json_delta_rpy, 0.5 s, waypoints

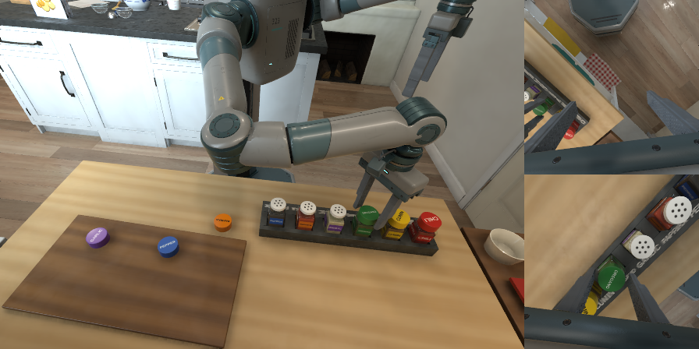R 656 -306 99, 0 1 -100, -94 35 0, 60. L 586 -17 318, 0 0 -100, 0 100 0, 128. Base. Camera 703 -800 593, -45 58 -68, 76 65 5

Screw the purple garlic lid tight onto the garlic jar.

{"right": {"position": {"x": -39.3, "y": -39.0, "z": 68.2}, "rotation": {"roll": -0.2, "pitch": 0.0, "yaw": 21.0}}, "left": {"position": {"x": -0.2, "y": -0.3, "z": 0.1}, "rotation": {"roll": 0.1, "pitch": 0.1, "yaw": 0.0}}, "base": {"forward": -0.5, "left": 0.1, "turn_left": 0.0}}
